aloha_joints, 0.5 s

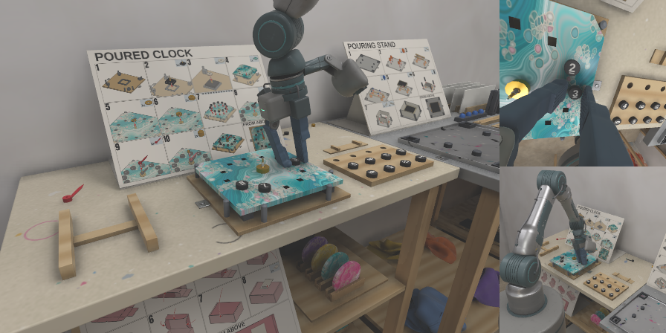R joints 0 43 103 -17 41 -138, 551 -49 39, -11 -19 -98, -47 -86 22, 26. Torso joints 212. Base. Camera 253 497 280, 57 -72 -39, -79 -62 -2
[0.002, 0.755, 1.806, -0.300, 0.712, -2.402, 0.29, 0.212, 0.000, 0.000, 0.000]

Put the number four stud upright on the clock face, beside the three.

[0.062, 0.682, 1.874, -0.284, 0.722, -2.339, 0.35, 0.212, 0.000, 0.000, 0.000]
